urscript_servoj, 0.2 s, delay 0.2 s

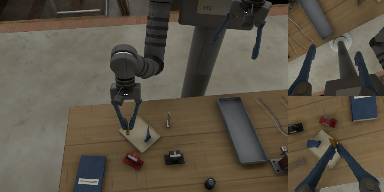R joints 27 0 12 114 112 162 89, 561 -294 60, 41 7 -91, 18 -98 0, 5. L joints 109 24 -80 121 -105 118 -142, 338 34 281, 0 0 -100, -38 -93 0, 124. Camera 954 -163 770, -60 -11 -79, -16 99 -1
servoj([0.4655, 0.0009, 0.2035, 1.9914, 1.9493, 2.8234, 1.5457]) # right
rq_move(244) # right
servoj([1.9044, 0.4255, -1.3975, 2.1144, -1.8359, 2.0511, -2.4828]) # left
rq_move(0) # left

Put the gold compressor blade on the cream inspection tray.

servoj([0.3893, -0.0487, 0.1929, 2.0412, 1.9896, 2.7752, 1.5320]) # right
rq_move(255) # right
